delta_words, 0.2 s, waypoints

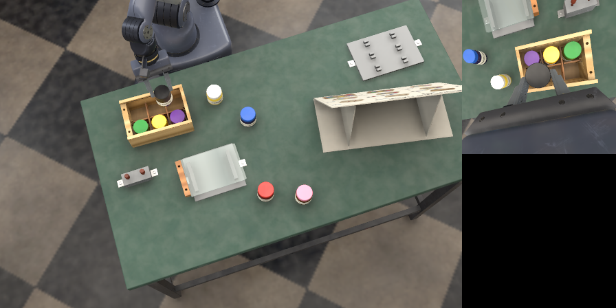R -286 1496 733, 15 91 -38, -93 1 -36, 48. Base. Camera 1652, -4 94 33, 100 5 0

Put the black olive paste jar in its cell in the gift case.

R left 32 down 11 near 1 cw 4 close 11 B500500500
